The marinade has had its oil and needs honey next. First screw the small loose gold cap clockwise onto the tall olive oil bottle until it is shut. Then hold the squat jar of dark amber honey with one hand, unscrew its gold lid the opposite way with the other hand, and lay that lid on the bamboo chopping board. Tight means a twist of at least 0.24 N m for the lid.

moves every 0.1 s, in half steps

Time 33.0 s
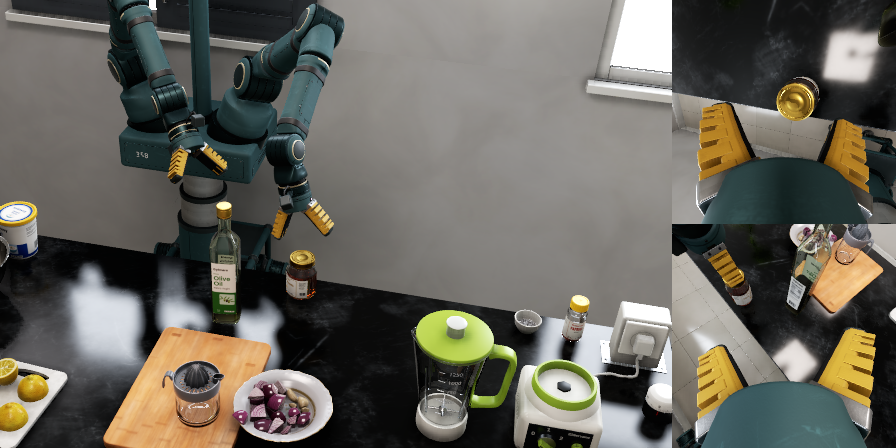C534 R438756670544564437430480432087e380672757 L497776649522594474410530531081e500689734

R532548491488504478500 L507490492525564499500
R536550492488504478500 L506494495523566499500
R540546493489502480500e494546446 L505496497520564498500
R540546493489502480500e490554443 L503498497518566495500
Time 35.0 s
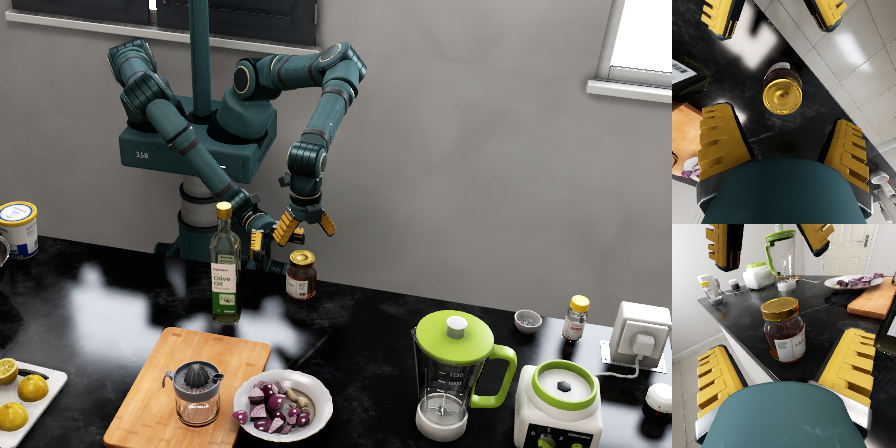C534 R484796662561507421421500439087e399731722 L497777647501600499592500540081e514710728

R511506499 L498500499502512501500
hold
L500500500500502500500
hold
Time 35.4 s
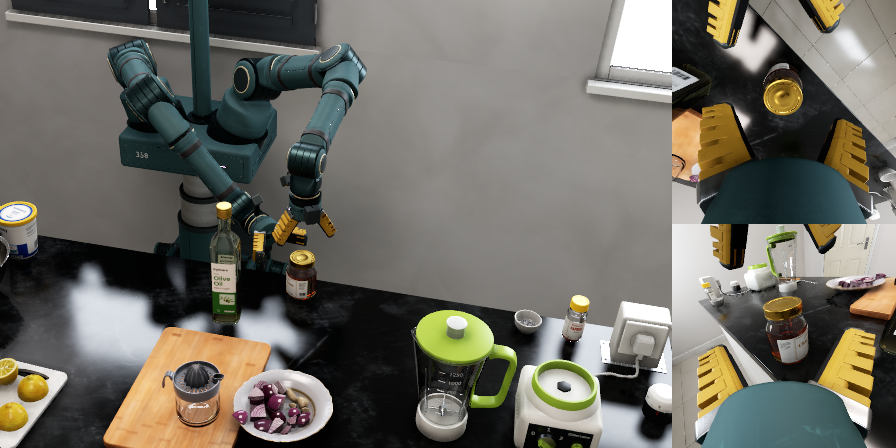C534 R485796662561506421421500439087e400733722 L497777647500600500593500536081e514710727

hold
hold
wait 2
R507504490 L500510500
R515508479 L498520499
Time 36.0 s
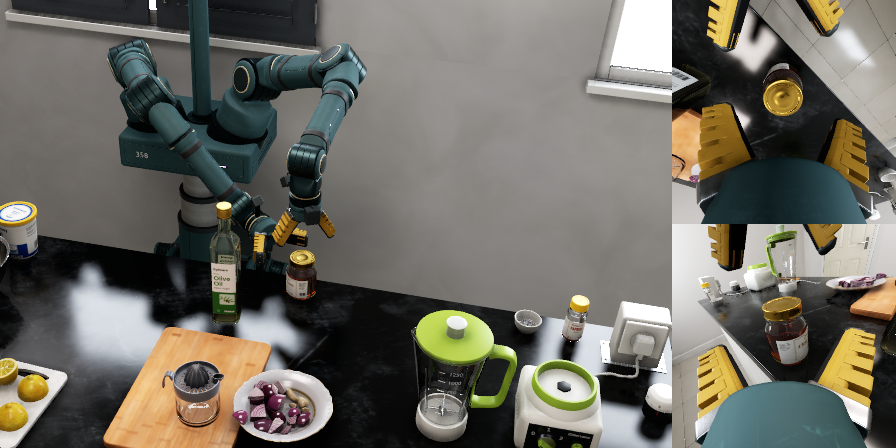C534 R486797660561506421421500439087e401734722 L497778647500600500593500537081e514710727

R524514468e525526506 L498532499
R529514461 L500540500499500502500
R532514457 L499544502
R532510457e518552503 L498542501
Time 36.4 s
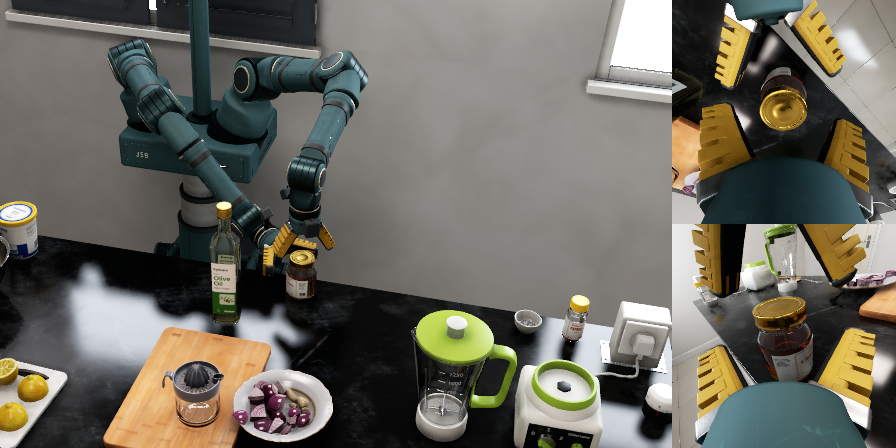C534 R493800652561506421421500439087e407742724 L496787647500600500593501537081e515714726

R528506465e510550501 L498532499
R519504472 L500526500
R514504481 L502518501
R510500488 L502512501
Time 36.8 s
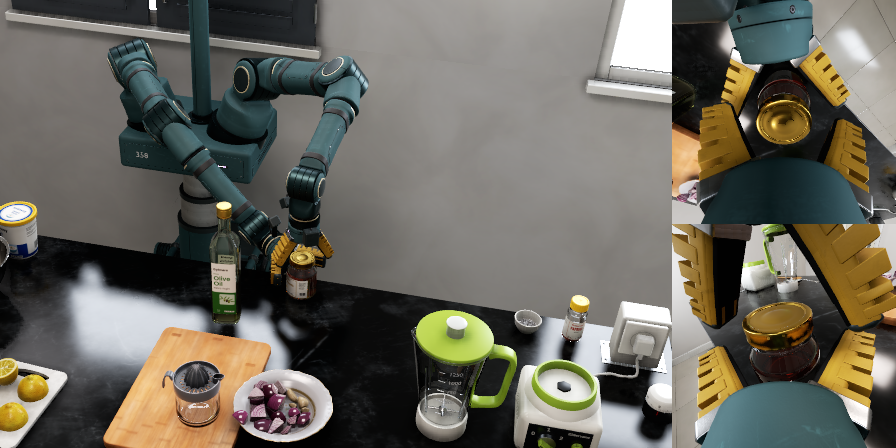C534 R497801646561506421421500439087e409750725 L496792647500600500593501536081e516717725

R504502495
R501500498
hold
hold
R500500500500500500460 L498500499500500500460
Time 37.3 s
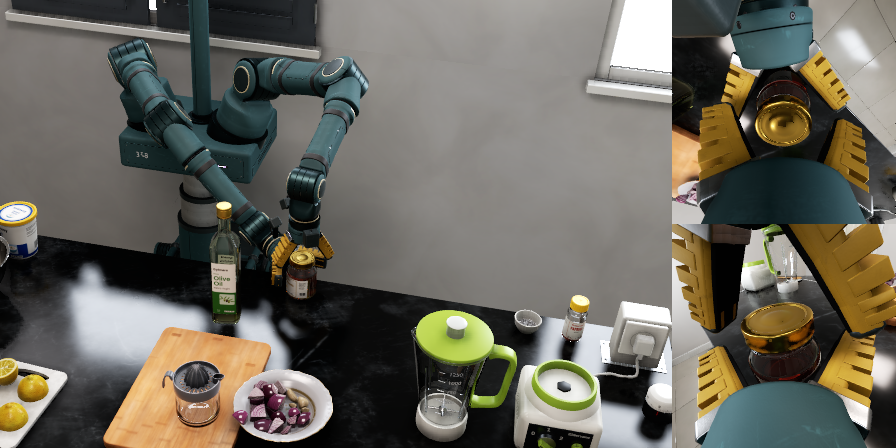C534 R497801646561506421421500439087e410751725 L496792647500600500593501537081e516717725

R500500500498500499460 L498500499500500500460
R500500500498500499460 L500500500500500500460
R500502500500500500460
R500500500500500500460 L500500500500500500460
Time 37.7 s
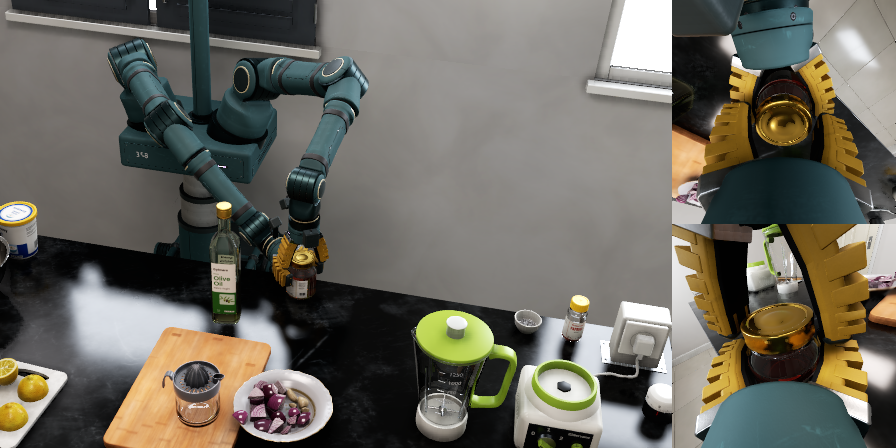C534 R497801646561505421421499439064e410751725 L496792647499600500593501537055e516717725

R500500500500500500490 L500500500500500500460
R500500500500498500490 L500500500500500500490
R500500500500498500490 L500500500500500500490
L500500500500500500490
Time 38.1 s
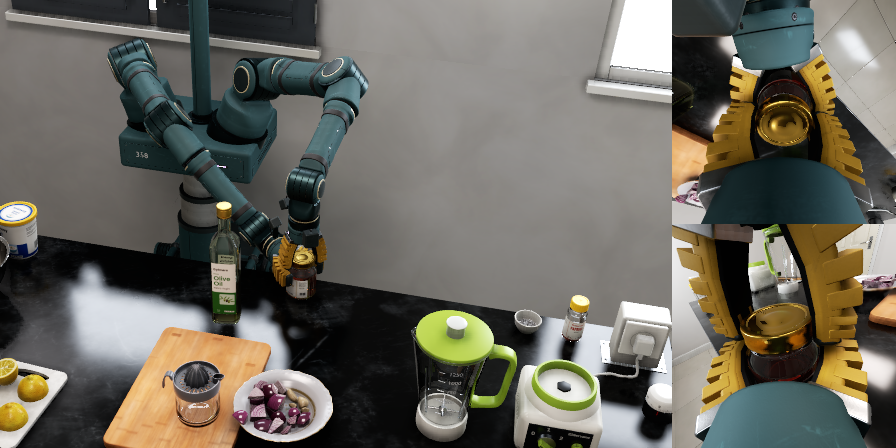C534 R497801646561505421421499439064e410751725 L496792647500600500593500537054e516717725

L500502500500494500500
L500506500500488500500
L500506500500480500500
L500506500500472500500
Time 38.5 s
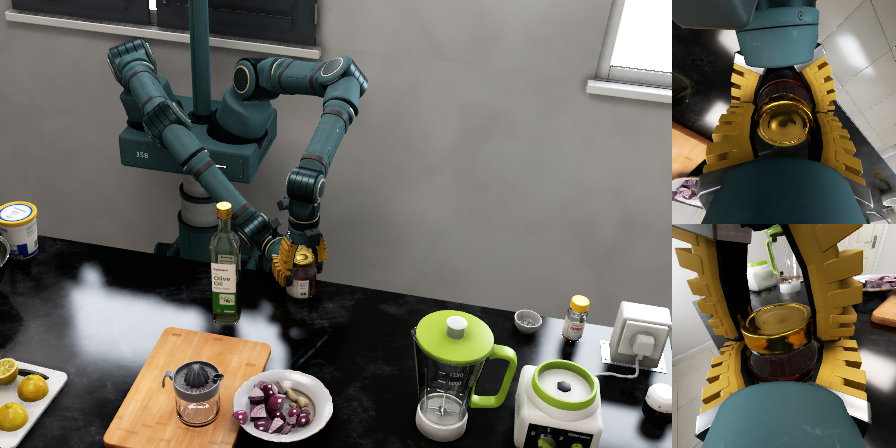C534 R497801646563505422422499437063e409751725 L496792647500600500589500545054e515717725

L500506500500464500500
L500506500500456500500
L500506500500446500500
L498504499500438500500
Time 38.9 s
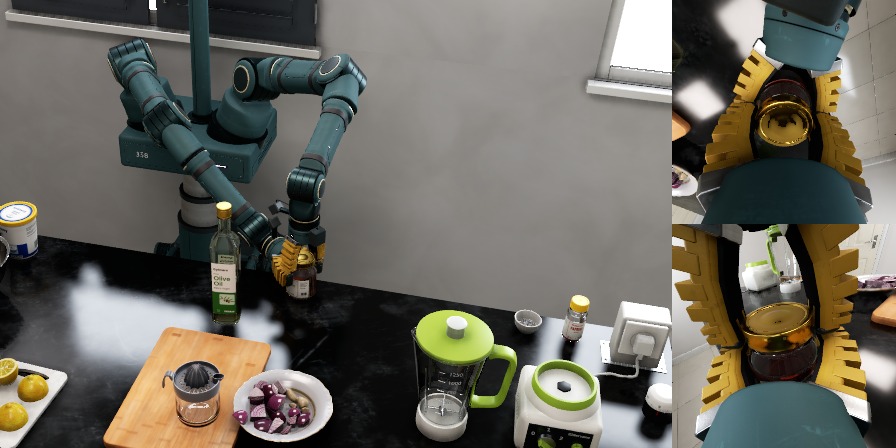C534 R497801646563505422422499437063e409751725 L496792647500600500570500572054e514716725

L498502499500436500500
L498502499500438500500
L498500499502448501500
L498498499502458501500
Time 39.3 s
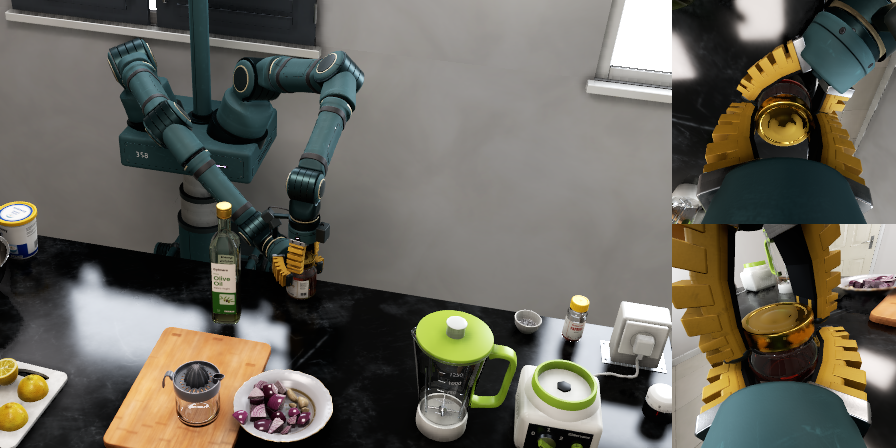C534 R497801646562505421421500438063e410751725 L496792647500600500535500594054e513714724

R500500500 L498498499500476500500
R500500500
hold
hold
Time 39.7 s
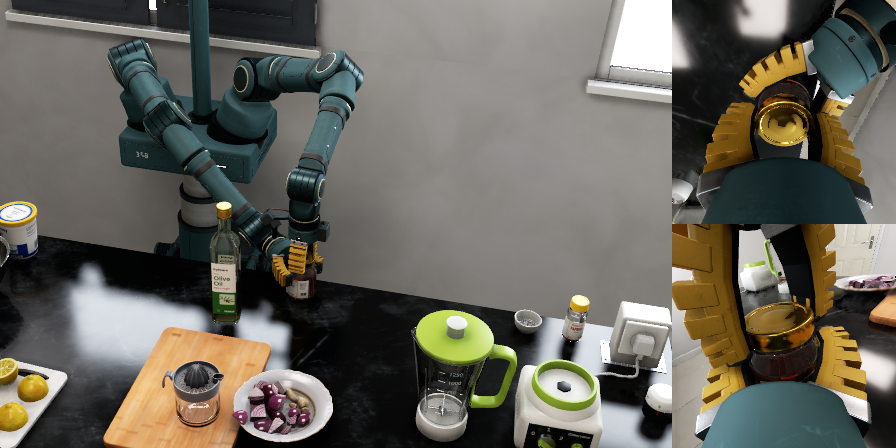C534 R497801646562505421421500438063e410751725 L496792647500600500528500596054e512713724

L498500499500478500500
L498500499500450500500
L498498499500424500500
L498498499500406500500
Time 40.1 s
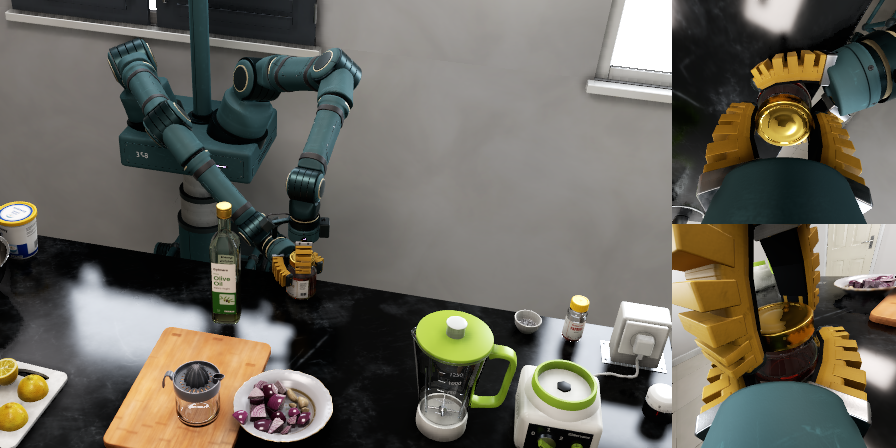C534 R497801646562505421421500438063e410751725 L496792647500600500487500599054e511712724

L498498499500396500500
L500498500500392500500
L500498500500392500500
L500498500501392498500
